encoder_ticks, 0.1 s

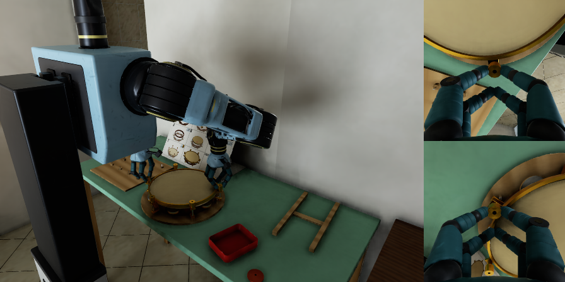R joints 63 16 -95 77 -114 73 90, 453 -31 79, 0 0 -100, -91 42 0, 14, tips 18 -15 130, 19 15 131, -19 5 127, -19 -5 127. L joints 65 64 -114 126 -130 62 -81, 286 226 80, -1 -1 -100, -91 -41 1, 13, tips 19 15 130, 19 -15 131, -19 -5 127, -19 5 127. Torso joints 861. Base. Camera -268 -658 651, 68 62 -38, 67 -74 0
2760,2226,967,2920,754,2875,3077,14,18,-15,130,19,15,131,-19,5,127,-19,-5,127,2787,2780,756,3485,571,2754,1126,13,19,15,130,19,-15,131,-19,-5,127,-19,5,127,861,0,0,2048

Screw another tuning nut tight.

2726,2236,1024,2910,717,2902,3516,0,19,0,124,18,-8,119,-19,-7,120,-19,7,120,2848,2759,705,3466,596,2734,669,0,19,-2,122,19,12,116,-19,10,119,-19,-10,119,862,0,0,2048
